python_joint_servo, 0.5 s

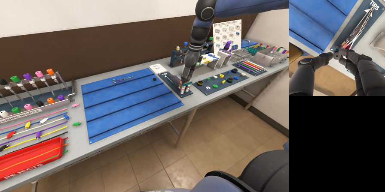R joints 143 54 -141 121 -71 22 -166, 629 -404 123, 0 1 -100, 68 -73 0, 16, tips 0 -22 177, 15 15 178, -15 17 178. Torso joints 602. Base. Head -14 44. Camera 134 -26 538, 69 -17 -70, -24 -97 0
arm.servo_j([2.500, 0.940, -2.459, 2.108, -1.246, 0.382, -2.897])
arm.gripper.move(0.016)
arm.move_thumb(0.000, -0.022, 0.177)
arm.move_index(0.015, 0.015, 0.178)
arm.move_middle(-0.015, 0.017, 0.178)
torso.move(0.602)
base.move(0.000, 0.000, 0.000)
head.move(-0.246, 0.770)

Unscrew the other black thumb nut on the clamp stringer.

arm.servo_j([2.474, 0.964, -2.389, 2.103, -1.306, 0.381, -2.232])
arm.gripper.move(0.024)
arm.move_thumb(0.000, -0.025, 0.177)
arm.move_index(0.015, 0.023, 0.178)
arm.move_middle(-0.015, 0.023, 0.178)
head.move(-0.244, 0.771)
